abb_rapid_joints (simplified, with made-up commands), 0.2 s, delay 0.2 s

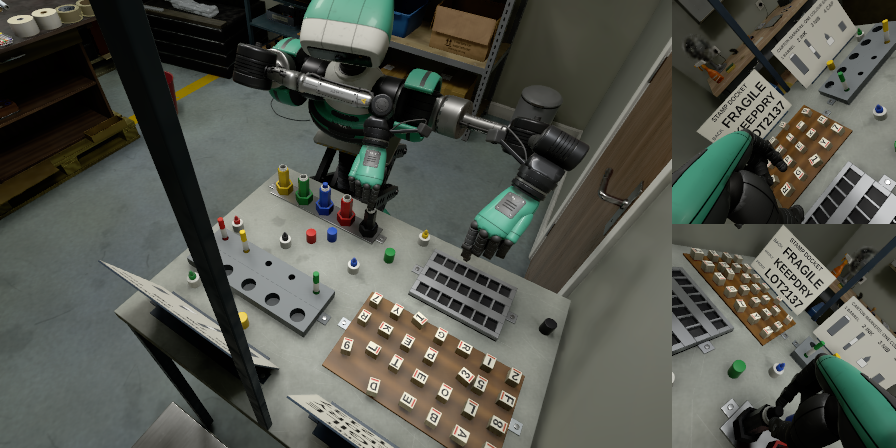R joints 135 -7 -92 91 79 -83 91, 437 209 971, 4 2 -100, 99 17 4, 5, tips 15 31 124, 16 57 126, 7 45 63, -10 42 56, -22 42 51. L joints 131 76 -84 78 103 -87 -19, 545 460 1063, 0 0 -100, -91 41 0, 26, tips 15 -18 125, 15 -76 125, 7 -43 74, -10 -40 66, -21 -40 59. Torso joints 137. Base. Camera 1084 399 1639, -61 -26 -75, -43 90 3
T_ROB_R: MoveAbsJ [134.7,-7.1,-91.9,91.0,79.3,-83.0,91.1], v10, fine, tool0;
T_ROB_R: g_MoveTo 5.0;
T_ROB_R: Set_thumb [14.8,31.2,124.5];
T_ROB_R: Set_index [15.9,57.3,126.1];
T_ROB_R: Set_middle [6.6,45.1,63.3];
T_ROB_R: Set_ring [-10.2,41.6,55.8];
T_ROB_R: Set_little [-22.0,41.8,50.6];
T_ROB_L: MoveAbsJ [131.2,76.0,-83.9,77.8,103.0,-86.8,-18.9], v10, fine, tool0;
T_ROB_L: g_MoveTo 26.5;
T_ROB_L: Set_thumb [14.9,-18.0,124.6];
T_ROB_L: Set_index [15.5,-75.6,125.4];
T_ROB_L: Set_middle [6.6,-43.3,73.8];
T_ROB_L: Set_ring [-10.0,-40.4,66.1];
T_ROB_L: Set_little [-21.1,-39.6,59.2];
Set_torso [137.3];
Set_base [0.0,0.0,0.0];

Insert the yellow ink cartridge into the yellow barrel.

T_ROB_R: MoveAbsJ [134.7,-1.4,-90.7,91.0,80.5,-84.3,86.8], v200, fine, tool0;
T_ROB_R: g_MoveTo 19.7;
T_ROB_R: Set_thumb [14.9,23.3,124.5];
T_ROB_R: Set_index [14.9,68.9,125.5];
T_ROB_R: Set_middle [6.6,45.1,68.5];
T_ROB_R: Set_ring [-10.2,40.6,61.5];
T_ROB_R: Set_little [-21.5,39.7,54.2];
T_ROB_L: MoveAbsJ [131.2,75.9,-83.9,77.8,103.0,-86.8,-18.9], v10, fine, tool0;
T_ROB_L: g_MoveTo 26.3;
T_ROB_L: Set_thumb [14.8,-18.2,124.5];
T_ROB_L: Set_index [15.5,-75.7,125.3];
T_ROB_L: Set_middle [6.6,-43.3,73.9];
T_ROB_L: Set_ring [-10.0,-40.4,65.6];
T_ROB_L: Set_little [-20.8,-39.5,59.2];
Set_base [0.0,0.2,0.0];
